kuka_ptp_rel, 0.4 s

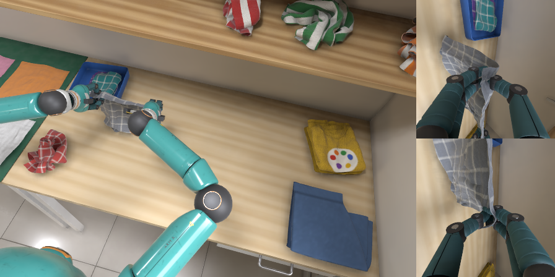R joints 121 62 -78 97 64 -65 66, 693 -114 1011, 72 13 -69, 69 4 73, 0, tips 0 -1 144, 12 3 147, -12 4 148. L joints 117 58 -70 97 57 -74 -110, 691 102 1019, 74 -6 -67, 67 2 74, 0, tips 0 4 145, 12 -2 146, -12 -3 147. Torso joints 380. Base. Camera 111 -402 1842, 53 9 -84, 25 -97 6

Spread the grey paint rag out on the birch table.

R: PTP_REL {A1 -2.36, A2 2.64, A3 -0.87, A4 8.25, A5 -3.56, A6 -0.48, A7 5.98}
L: PTP_REL {A1 -2.84, A2 1.87, A3 -0.63, A4 8.01, A5 -2.78, A6 -1.42, A7 5.91}
L: GRIP(0.1)
SET_torso({t1 -1.7})
